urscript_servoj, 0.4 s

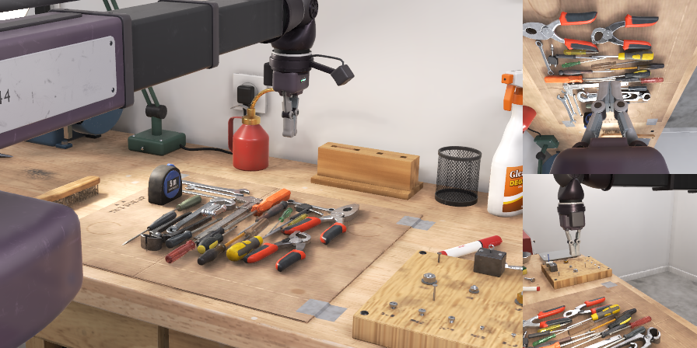R joints -93 176 186 0 -90 92, 10 842 201, 0 0 -100, 2 -100 0, 0. Torso joints 779. Camera 620 -369 558, -46 84 -30, 88 48 1
servoj([-1.6172, 0.176, 0.186, 0.0037, -1.5730, 1.6015])
rq_move(255)
set_torso([0.779])

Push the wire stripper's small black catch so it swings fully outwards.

servoj([-1.6196, 0.180, 0.190, 0.0045, -1.5700, 1.6040])
